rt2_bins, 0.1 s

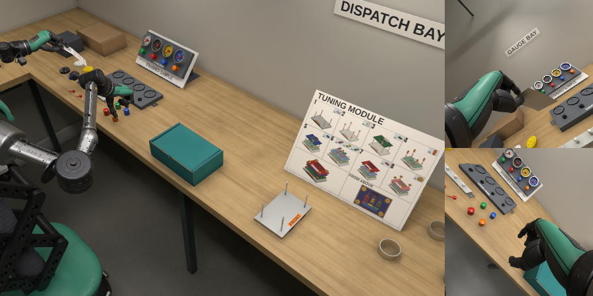R 475 -205 1022, 1 0 -100, 96 26 1, 32, tips 15 15 124, 15 79 125, 6 44 74, -10 40 66, -22 39 60. L 527 236 1089, 76 -13 -64, -62 11 -77, 0, tips 16 -44 123, 17 -55 125, 7 -45 63, -10 -43 56, -22 -41 51. Base. Camera -102 -1254 1886, 53 50 -68, 68 -73 0

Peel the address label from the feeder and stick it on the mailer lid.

0 128 128 128 128 128 128 171 128 128 128 128 128 128 128 128 128 128 128 128 128 128 128 125 118 129 128 129 123 255 128 128 128 128 128 128 128 128 128 128 128 128 128 128 128 128 128 128
